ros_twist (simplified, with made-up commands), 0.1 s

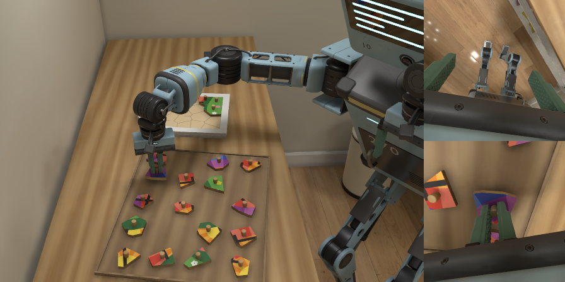R 585 -477 43, 1 0 -100, 88 -47 1, 11. L 350 107 289, 0 0 -100, 0 -100 0, 110. Base. Camera 1142 413 915, -52 -61 -60, -75 66 -1

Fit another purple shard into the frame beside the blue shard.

right_twist: {linear: {x: -0.021, y: -0.026, z: 0.095}, angular: {x: 0.03, y: 0.02, z: -0.47}}
right_gripper: {position: 0.007}
left_twist: {linear: {x: 0.000, y: 0.000, z: 0.000}, angular: {x: 0.00, y: 0.00, z: 0.00}}
left_gripper: {position: 0.110}
cmd_vel: {linear: {x: 0.000, y: 0.000}, angular: {z: 0.00}}
